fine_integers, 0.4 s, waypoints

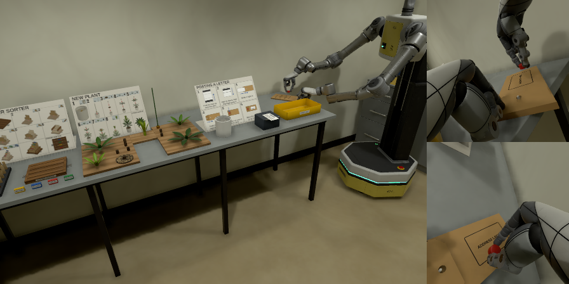R 761 -116 822, -1 3 -100, 100 0 -1, 7, tips 16 34 135, 16 68 136, 7 48 70, -11 46 62. L 699 -15 781, 46 -35 -82, -83 16 -53, 0, tips 23 -48 87, 18 -55 135, 7 -47 80, -11 -43 71. Base. Camera 1268 2046 1530, 5 -88 -47, -100 -3 -5
76116,-11565,82238,-21946,-22046,-203,725,1586,3445,13457,1634,6764,13614,735,4815,6982,-1087,4617,6180,69944,-1525,78080,-17322,22636,-8675,0,2251,-4772,8662,1807,-5452,13533,653,-4679,8008,-1082,-4320,7102,0,0,0

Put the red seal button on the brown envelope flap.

72358,-7043,80534,-21567,-22338,-264,0,1687,4249,13258,1743,5913,13388,730,4824,7008,-1087,4517,6280,69951,-1526,78039,-17302,22661,-8685,0,2296,-4798,8728,1707,-5652,13533,635,-4633,8087,-1084,-4320,7094,-6,0,0
